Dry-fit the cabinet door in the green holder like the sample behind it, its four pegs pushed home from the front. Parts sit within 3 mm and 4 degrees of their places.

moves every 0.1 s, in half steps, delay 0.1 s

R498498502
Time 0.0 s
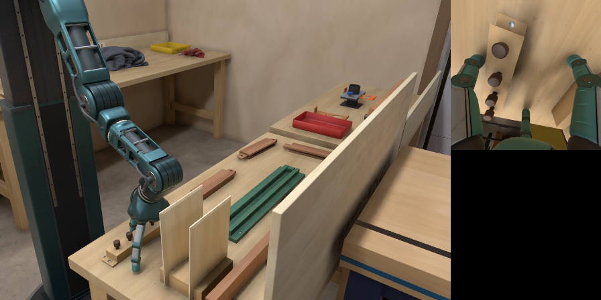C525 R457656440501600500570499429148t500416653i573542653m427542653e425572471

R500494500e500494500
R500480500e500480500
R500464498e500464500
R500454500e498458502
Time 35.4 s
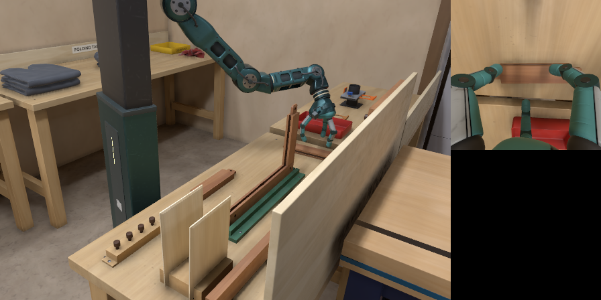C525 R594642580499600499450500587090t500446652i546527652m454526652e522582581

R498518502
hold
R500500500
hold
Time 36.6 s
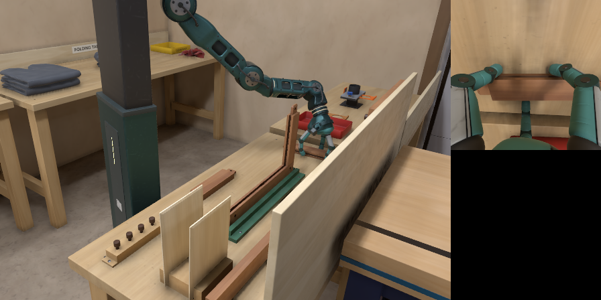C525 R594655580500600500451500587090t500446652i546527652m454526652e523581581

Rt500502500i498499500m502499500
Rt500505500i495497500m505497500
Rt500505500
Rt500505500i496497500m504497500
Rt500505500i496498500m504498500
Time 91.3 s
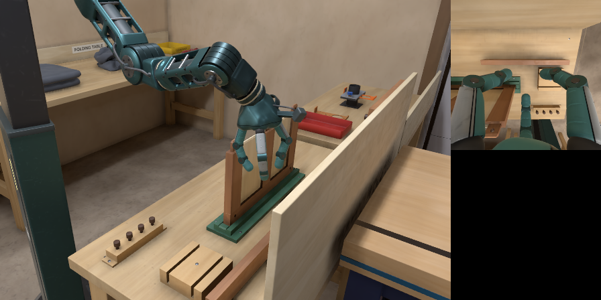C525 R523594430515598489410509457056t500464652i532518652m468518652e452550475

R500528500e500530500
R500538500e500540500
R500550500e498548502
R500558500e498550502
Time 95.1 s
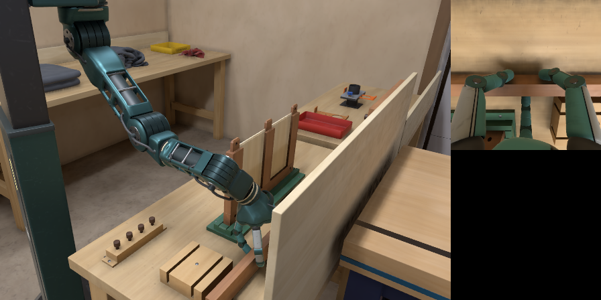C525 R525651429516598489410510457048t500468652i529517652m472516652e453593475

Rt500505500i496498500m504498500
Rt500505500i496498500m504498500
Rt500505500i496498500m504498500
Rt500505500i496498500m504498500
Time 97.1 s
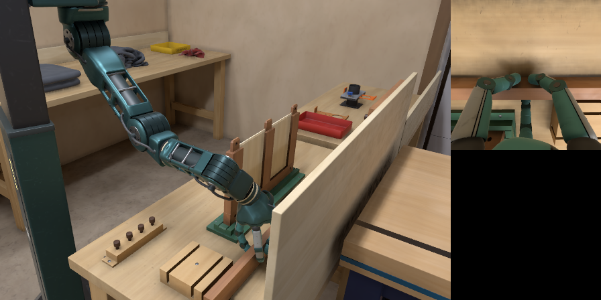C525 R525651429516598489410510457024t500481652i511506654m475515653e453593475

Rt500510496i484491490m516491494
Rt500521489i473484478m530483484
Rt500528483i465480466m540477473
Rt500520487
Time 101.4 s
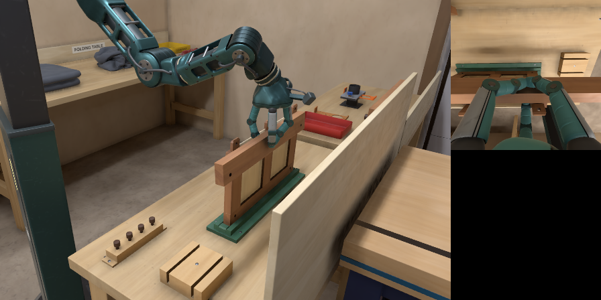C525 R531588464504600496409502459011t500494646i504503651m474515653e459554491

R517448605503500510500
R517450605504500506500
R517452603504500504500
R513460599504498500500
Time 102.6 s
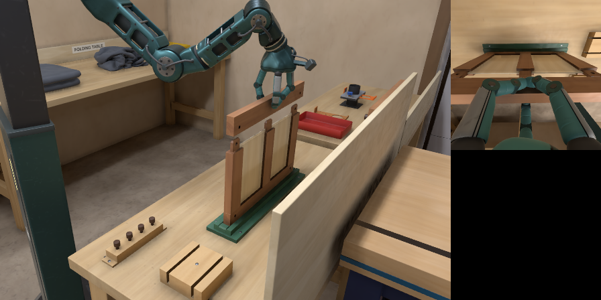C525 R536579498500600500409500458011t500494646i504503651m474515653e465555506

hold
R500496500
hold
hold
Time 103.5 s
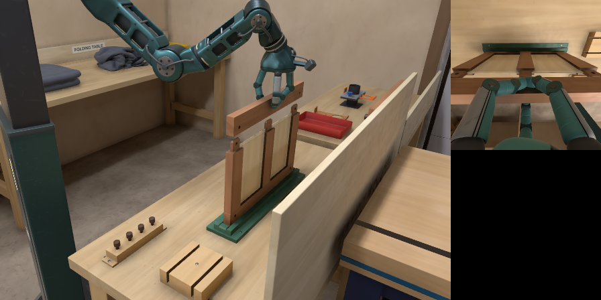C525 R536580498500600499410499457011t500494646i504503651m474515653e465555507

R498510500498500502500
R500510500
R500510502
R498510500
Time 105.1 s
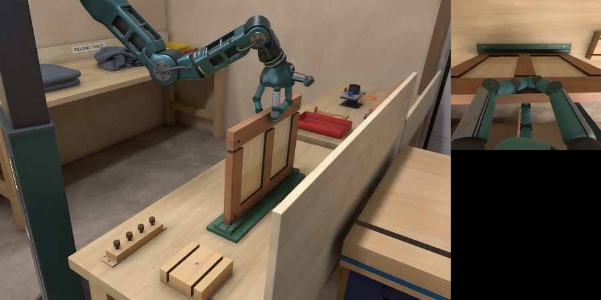C525 R536590498499600498410498457011t500494646i504503651m474515653e462559508

R498510500
R500510502
R500508502
hold
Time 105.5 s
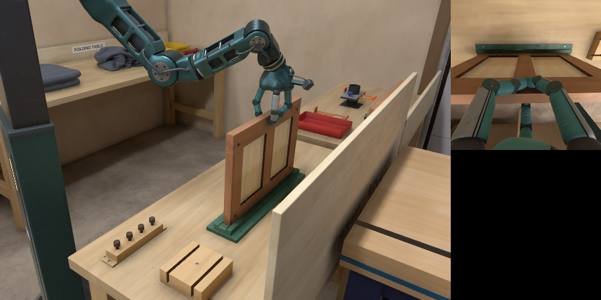C525 R535592498499600498410498457011t500494646i504503651m474515653e461559508

hold
Rt500511493i473485475m536479477
R500502500t500496500i492495491m522487489
Rt500479505i516509500m503498498
R500498500t500475506i525514502m496502500
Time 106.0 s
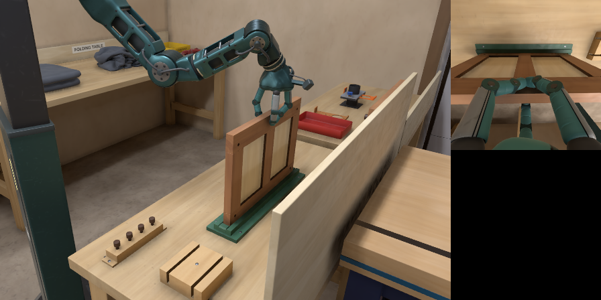C525 R535592498499600499410498457016t500488647i507504649m475515653e461559508

R500478500t500475506i527516503m495503500
R500458500t500487502i522513501m493504500
R498452500t500495500i508504500m497502500
R498458500i500500501
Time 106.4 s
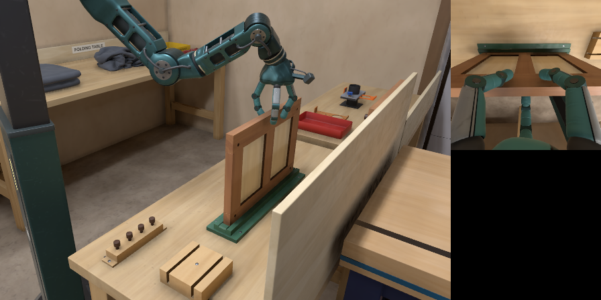C525 R535586498499600498410498457056t500465652i534519652m469518652e463557507

R500472500t500501500i496498501
hold
hold
Rm501500500
hold
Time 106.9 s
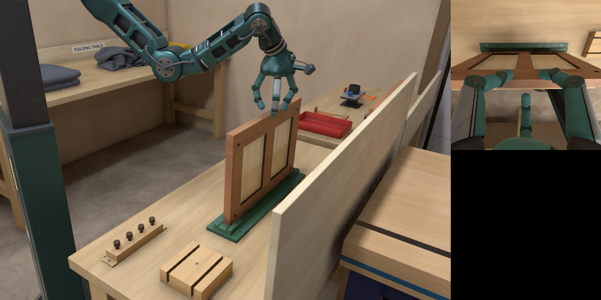C525 R535582498499600498410498457052t500466652i530517653m470517652e464556507

hold
R481490487509494493500t500505500i495497500m504498500
R460478471517490485500t500511500i490494500m509495500
R429472455524486480500t500511500i490494500m510494500
R410472445524482478500t500504499i494497498m505497499
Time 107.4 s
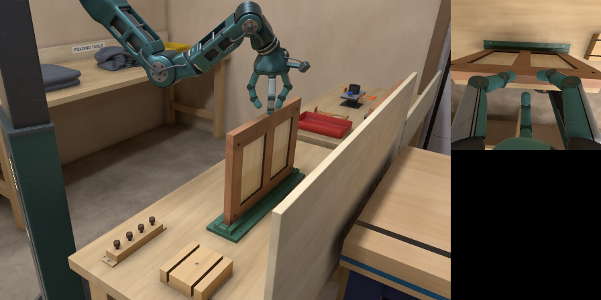C525 R528578494508599508413511452036t500475652i523513653m477514652e458560501

R396484442521484481500t500513494i482490491m517490492
R394498444517490485500t500501500i499499500m502499500
R395520450515498491500t500508497i490494496m510494496
R397538453514506497500t500495503i507504504m494503504
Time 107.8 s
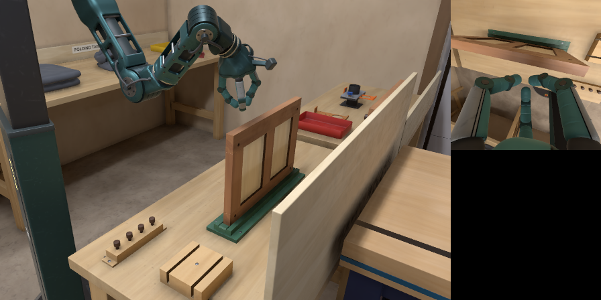C525 R507577482519596522419528448019t500481650i514508650m485509650e442569493

R403554457514514505500t500497502
R407564461515520509500
R412576466513524511500
R420582468511524513500
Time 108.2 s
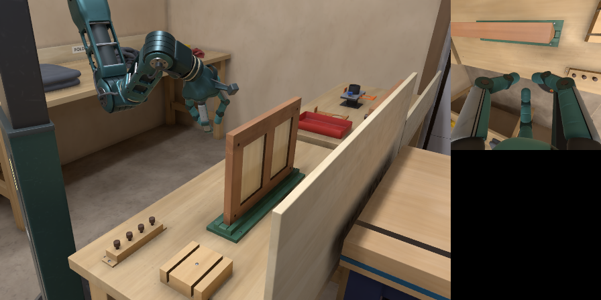C525 R487590474519594529412529462027t500478652i519511652m481511652e426576495

R424586468507520515500
R428586469505516514500
R428590467499510514500
R430588465493502514500
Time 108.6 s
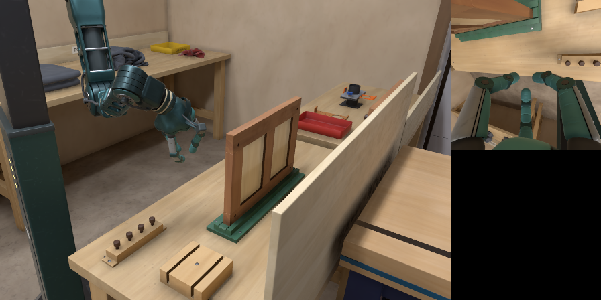C525 R472609468513594531406522475027t500478652i519511652m481511652e417580500

R433588461489492511500
R435586461487484511500
R442586464487480507500
R456584471488480503500
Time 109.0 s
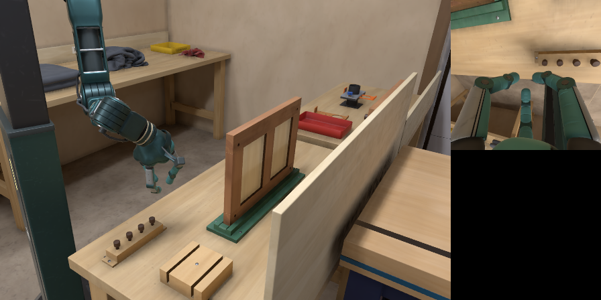C525 R458627460504597525407513465028t500478652i519511652m481511652e413580500

R475570482492486501500
R492552493
R500526500
hold
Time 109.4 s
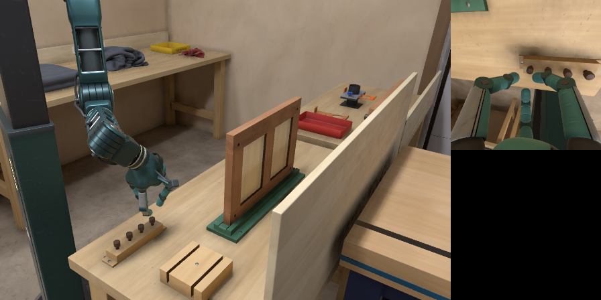C525 R454638458502598522410511459028t500478652i519511652m481511652e413580499

hold
R500500500
R500504500
R500522498
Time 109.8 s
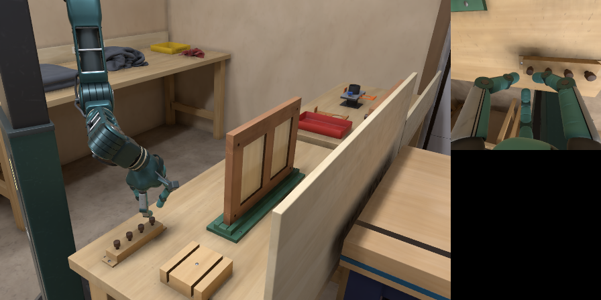C525 R454639458502598521410511459028t500478652i519511652m481511652e413580499

R500540496500500502500
R500546496
R500538498
R500522500
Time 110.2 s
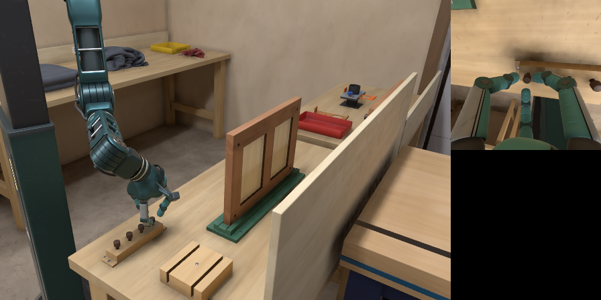C525 R454647457501598522410510459028t500478652i519511652m481511652e414579497

R500508500
hold
hold
Rt500503500i498499500m502499500
Rt500505500i496498500m504498500
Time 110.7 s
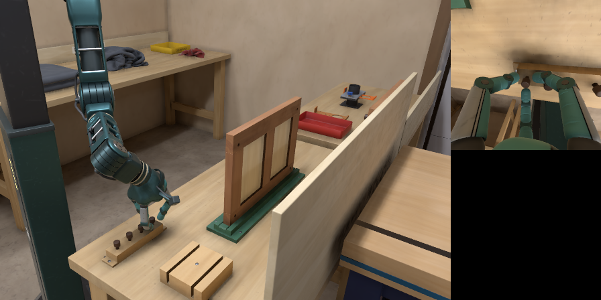C525 R454648457501598521410510459027t500478652i519511652m481511652e414579497

Rt500505500
Rt500505500i496498500m504498500
Rt500505500i496498500m504498500
Rt500505500i496498500m504498500
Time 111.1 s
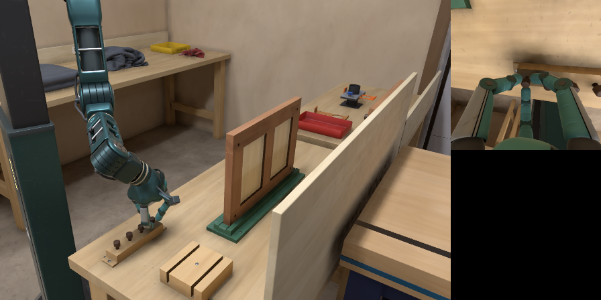C525 R454648457501598521410510459016t500485652i515508652m485508652e414579497

Rt500505500i496498500m504498500
Rt500501499i499499499m502499499
Rt500511494i485491491m515491491
Rt500522486i472484479m528484479
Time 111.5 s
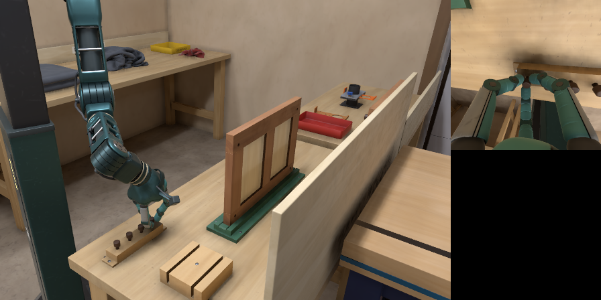C525 R454648457501598521410510459012t500487652i513508652m487507652e414579497

Rt500528481i465480470m535480470
hold
Rm533481471
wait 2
R500474500
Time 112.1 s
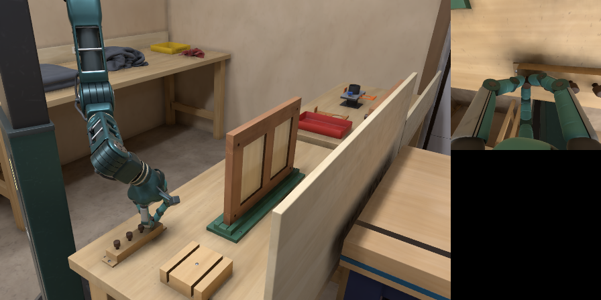C525 R454648457501598521410510459009t500489651i512507651m488507651e414579497

R502452502498498498500
R510446505491488491500
R518460507483474483500
R527480510478466476500
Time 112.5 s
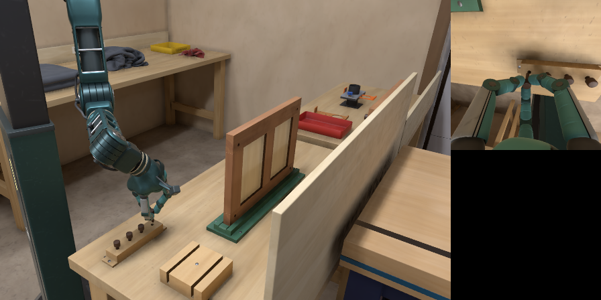C525 R456640457504598517412512453009t500489651i512507651m488507651e413581501

R533496512472462472500
R535506517468460472500
R537508519466462470500
R538510523464464469500
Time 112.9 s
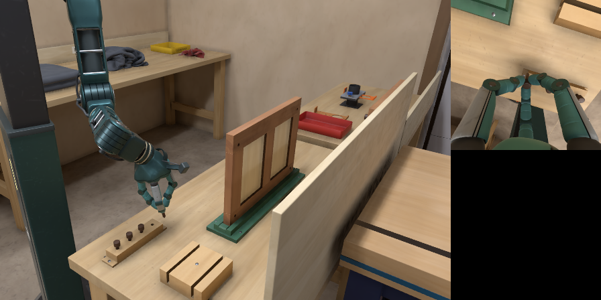C525 R463639460521598499432514428009t500489651i512507651m488507651e410583508

R540512525462466469500
R542514527458470469500
R542514529456474471500
R544516531454476471500
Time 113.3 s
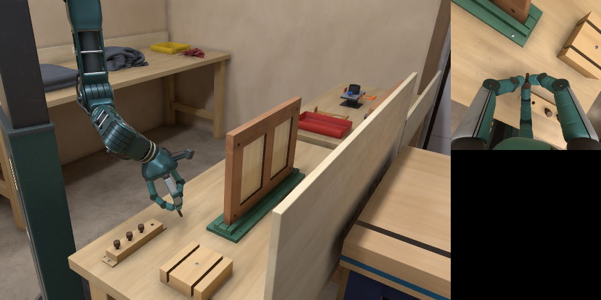C525 R472641464544588480453504412009t500489651i512507651m488507651e406584519

R546518531452480470500
R544520531450482472500
R542518531450484474500
R536516531447486478500
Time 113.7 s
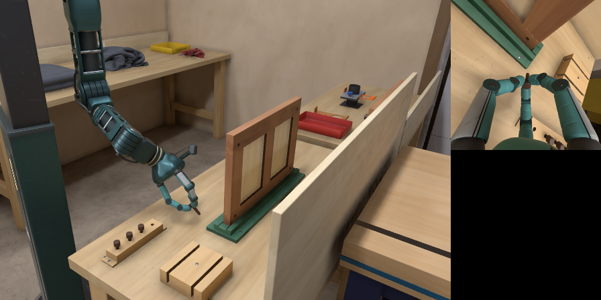C525 R482644470564566461464480409009t500489651i512507651m488507651e400584528

R530516528445488480500
R524514526443490482500
R518512523445490486500
R517512515446492492500t500525483i466481471m534482471
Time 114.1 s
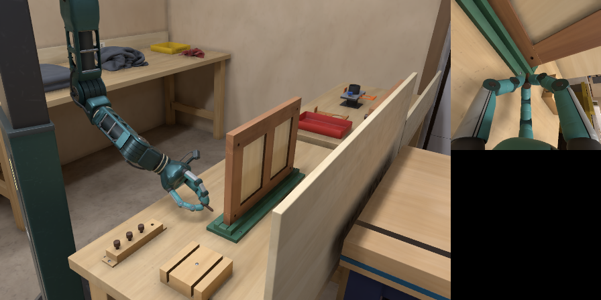C525 R489647475575538445467450420009t500489651i512507651m488507651e396584530

R518512505452496497500i466481471m534482471
R525508490468498500500m534482471
R529502480m534482471
R523500484m534482471
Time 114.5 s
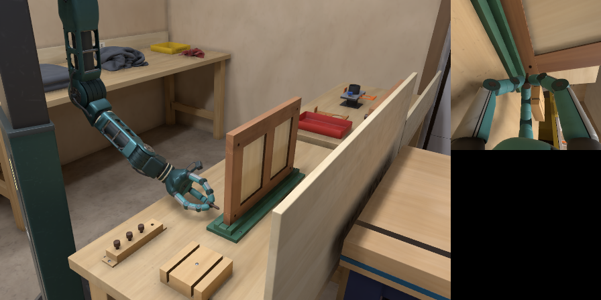C525 R493648475577520439468430436009t500489651i512507651m488507651e399584526

Rm534482471
Rm534482471
Rm534482471
Ri466481470m534482471
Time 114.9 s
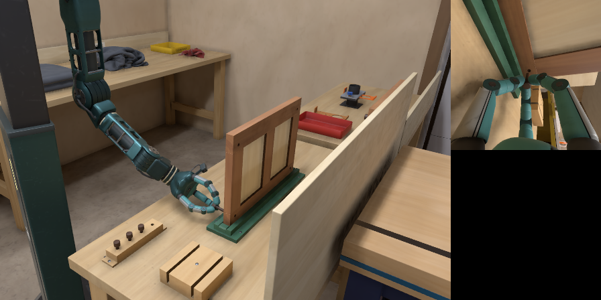C525 R495648474577520440468430436009t500489651i512507651m488507651e400584526

R502500498498500498500i466481470m534482471
R502502496498500496500i466481471m534482471
R504502496496500496500t500525484i466481471m534482471
R504502498496500496500i466481471m534483471
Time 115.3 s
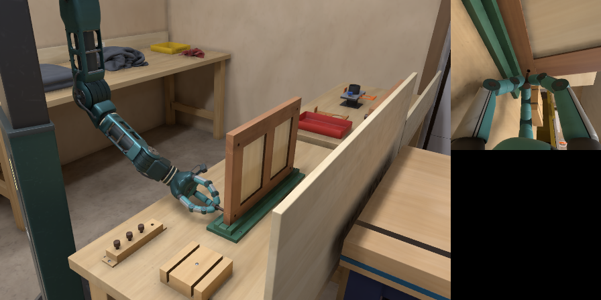C525 R495648474577518439467430436009t500489651i512507651m488507651e402584525

R504502498496500496500i466481471m534483471
R502502496496500494500i466481471m534483471
R502502496i466481471m534483471
R504502498496500496500i466481471m534483471
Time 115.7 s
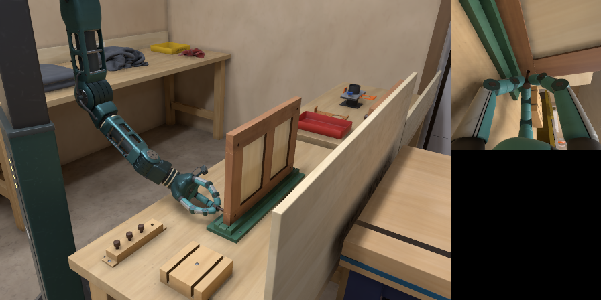C525 R496649473578513439464430439009t500489651i512507651m488507651e404584524

R504502498496500496500i466481471m534483471
R504504496496500494500i466482471m534483471
R504502494i466482471m534483471
R506500494498500498500i466482471m534483471
